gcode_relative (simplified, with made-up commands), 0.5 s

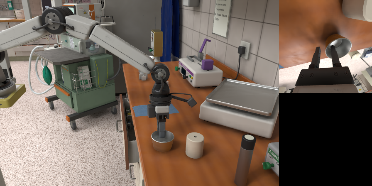R 690 -209 935, 0 -18 -98, 0 -98 18, 28. Camera 567 -825 1337, 8 92 -39, 100 -10 -2

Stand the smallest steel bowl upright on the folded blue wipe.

G91 G1 X0.0 Y0.0 Z0.0 A0.0 B0.0 C0.0 S0.0
